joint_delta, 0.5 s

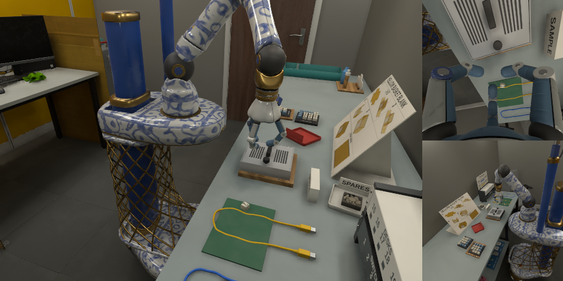R joints -23 34 -62 119 39 52 -14, 405 -176 128, -1 1 -100, 68 -73 -1, 34, tips 0 -25 133, 21 12 132, -22 13 133. Torso joints 548. Base. Camera 492 -889 521, -28 83 -48, 94 33 2

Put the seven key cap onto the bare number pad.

R730706533359673545720501t500500500i500500500m500500500 B500500500
